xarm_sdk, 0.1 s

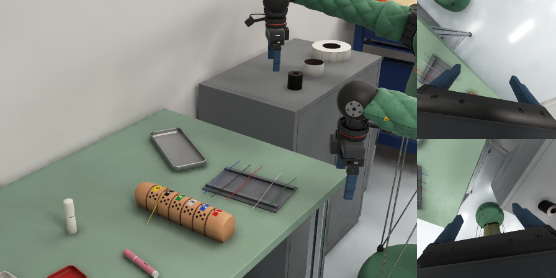R 636 -82 251, 0 0 -100, 0 -100 0, 110. L 568 606 207, 1 -9 -100, 9 99 -9, 110. Camera 937 1772 923, -4 -89 -46, -100 5 -1
right.set_servo_cartesian([636.0, -81.6, 250.8, 179.8, 0.1, 0.0])
right.set_gripper_position(850)
left.set_servo_cartesian([567.6, 605.6, 206.8, -174.8, 1.1, 174.7])
left.set_gripper_position(850)

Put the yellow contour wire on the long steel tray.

right.set_servo_cartesian([635.9, -81.6, 250.8, 179.9, 0.1, 0.0])
left.set_servo_cartesian([573.3, 601.8, 204.0, -174.2, 1.0, 173.2])
